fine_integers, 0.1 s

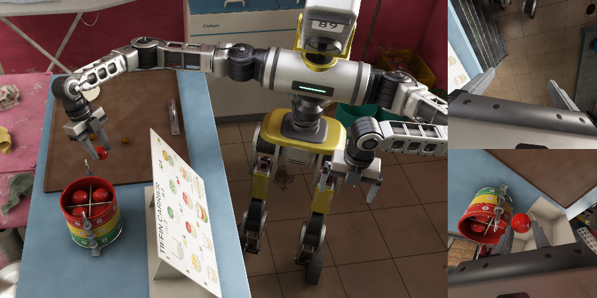R 380 -551 209, 12 36 -93, -94 33 0, 38. L 379 137 265, 0 0 -100, 0 100 0, 110. Base. Camera 1174 2 1189, -67 -16 -73, -26 96 3
38010,-55119,20932,-16269,22931,3214,3758,37893,13699,26524,-25,31401,-3,11000,0,0,0

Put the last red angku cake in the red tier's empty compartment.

43255,-53152,22124,-16167,22995,3189,3625,37895,13712,26523,-26,31406,-13,11000,-2,-6,0
